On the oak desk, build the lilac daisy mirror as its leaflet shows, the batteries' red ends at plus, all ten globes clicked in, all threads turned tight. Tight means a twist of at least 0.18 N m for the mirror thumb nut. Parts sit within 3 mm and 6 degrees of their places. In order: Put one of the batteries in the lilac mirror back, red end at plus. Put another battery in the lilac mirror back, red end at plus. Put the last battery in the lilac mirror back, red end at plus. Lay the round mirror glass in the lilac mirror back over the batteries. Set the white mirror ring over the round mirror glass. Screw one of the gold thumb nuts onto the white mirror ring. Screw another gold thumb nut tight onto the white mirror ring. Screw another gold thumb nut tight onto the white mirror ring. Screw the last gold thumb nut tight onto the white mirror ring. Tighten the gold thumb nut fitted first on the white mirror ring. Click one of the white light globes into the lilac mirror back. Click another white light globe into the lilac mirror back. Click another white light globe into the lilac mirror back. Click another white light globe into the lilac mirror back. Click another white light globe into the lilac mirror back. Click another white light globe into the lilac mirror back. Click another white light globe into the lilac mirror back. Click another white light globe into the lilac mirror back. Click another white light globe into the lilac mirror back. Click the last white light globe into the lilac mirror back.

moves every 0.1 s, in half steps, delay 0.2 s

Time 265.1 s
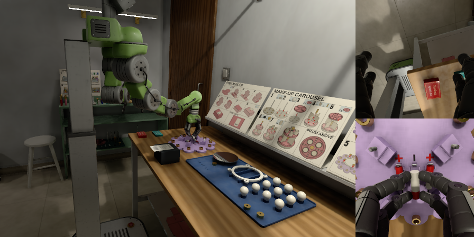C515 R529618601500600500408500462009t518488646i518513646m482514646r482489646e487559536 L417596676500600500599500510126t518574647i518426647m482426647r482574647e412555602

R497526500500502500500
R499526498
R499520498
R500514497
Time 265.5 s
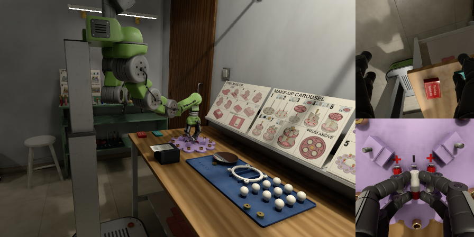C515 R529622601500600500407500463009t518488646i518513646m482514646r482489646e487559536 L417596676500600500599500510126t518574647i518426647m482426647r482574647e412555602

R499508496
R501504494t500506497i500489496m500490496r500509497
Rt500502499i500496499m500497499r500503499
Rt500499500i500501500m500501500r500499500
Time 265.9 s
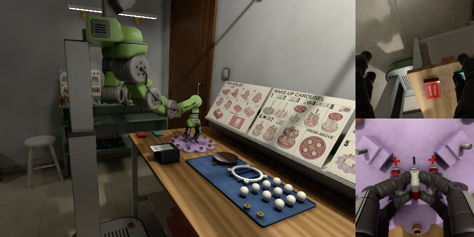C515 R529625601500600500407500463009t518488646i518513647m482514646r482489646e487560536 L417596676500600500599500510126t518574647i518426647m482426647r482574647e412555602

Rt500499500i500501500m500501500r500498500
Rt500498500i500502499m500501499r500497500
Rt500498500m500501499
Rm500501500r500498500
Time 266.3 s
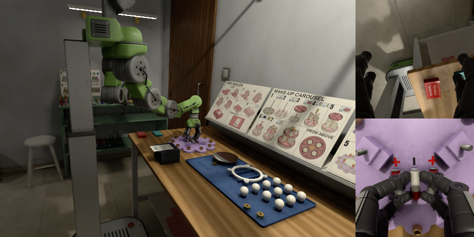C515 R529625601500600500407500463012t518487646i518515647m482516647r482488646e487560536 L417596676500600500599500510126t518574647i518426647m482426647r482574647e412555602

Rt500499500i500501500m500500501r500497500
Rt500499500
hold
Rt500499500
